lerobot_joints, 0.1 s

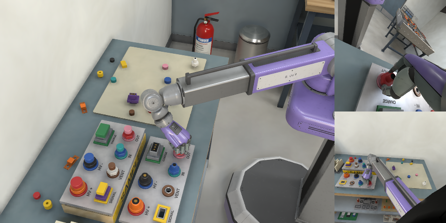R joints -39 87 215 30 -110 -126, 476 446 56, -1 1 -100, -98 18 1, 18, tips 15 21 122, 16 72 123, 6 36 87, -9 31 79, -18 32 70. Torso joints 696. Base. Camera 229 1204 1086, 25 -64 -72, -93 -38 1
{"j1.pos": -39.1, "j2.pos": 86.8, "j3.pos": 215.0, "j4.pos": 29.7, "j5.pos": -110.2, "j6.pos": -126.3, "grip.pos": 19, "thumb_x.pos": 15.3, "thumb_y.pos": 21.1, "thumb_z.pos": 122.4, "index_x.pos": 15.6, "index_y.pos": 71.7, "index_z.pos": 123.2, "middle_x.pos": 5.8, "middle_y.pos": 36.0, "middle_z.pos": 86.7, "ring_x.pos": -8.9, "ring_y.pos": 31.4, "ring_z.pos": 78.5, "little_x.pos": -18.4, "little_y.pos": 32.2, "little_z.pos": 70.1, "t1.pos": 695.8, "forward.pos": 0.0, "left.pos": 0.0, "turn_left.pos": 0.0}

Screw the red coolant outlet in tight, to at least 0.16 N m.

{"j1.pos": -39.2, "j2.pos": 86.8, "j3.pos": 216.6, "j4.pos": 29.7, "j5.pos": -110.6, "j6.pos": -126.3, "grip.pos": 6, "thumb_x.pos": 16.3, "thumb_y.pos": 32.5, "thumb_z.pos": 118.3, "index_x.pos": 16.5, "index_y.pos": 63.7, "index_z.pos": 121.8, "middle_x.pos": 6.8, "middle_y.pos": 34.5, "middle_z.pos": 82.6, "ring_x.pos": -8.9, "ring_y.pos": 30.4, "ring_z.pos": 74.5, "little_x.pos": -16.8, "little_y.pos": 31.7, "little_z.pos": 66.6, "t1.pos": 695.7, "forward.pos": -0.1, "left.pos": 0.0, "turn_left.pos": 0.0}
